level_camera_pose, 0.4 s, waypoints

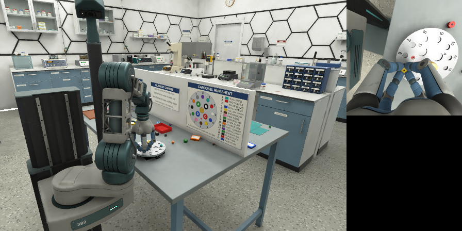R -142 498 916, 0 100 0, 97 0 23, 11, tips 0 -15 157, 15 0 157, 0 14 157, -15 0 157. Base. Camera 1407, 1 33 94, 100 -2 0
R465624479500600500597500523011t500500500i500500500m500500500r500500500 B500500500

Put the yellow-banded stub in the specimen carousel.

R465626479500600500597500523000t500504498i490500495m500492496r509500496
